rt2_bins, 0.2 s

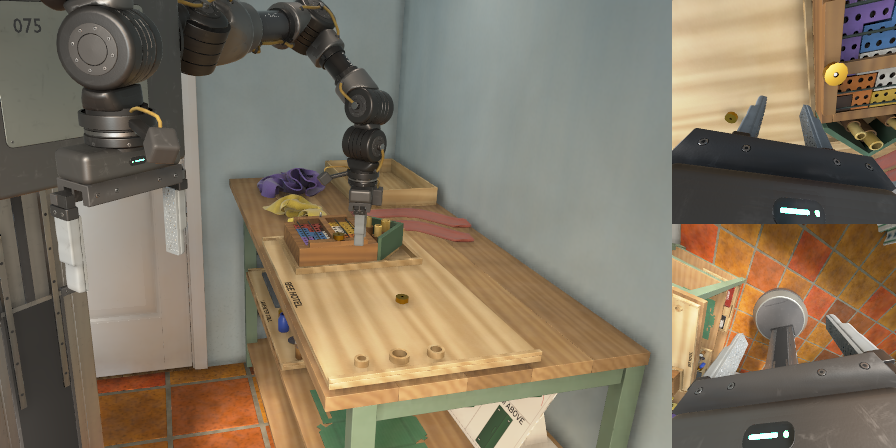R 367 -122 347, 0 0 -100, 0 -100 0, 110. L 200 617 120, 0 0 -100, -45 90 0, 47. Base. Camera 858 -491 593, -52 79 -33, 83 56 3

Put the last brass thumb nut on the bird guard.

0 128 128 128 128 128 128 0 156 119 120 128 128 178 137 128 128 128
